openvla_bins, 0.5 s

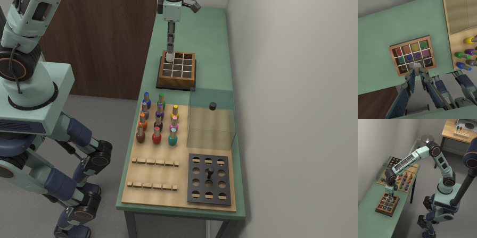R -32 -283 1070, -7 65 75, -5 75 -66, 16. Camera 779, 7 -65 -76

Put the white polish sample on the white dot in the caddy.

124 120 146 128 128 128 0
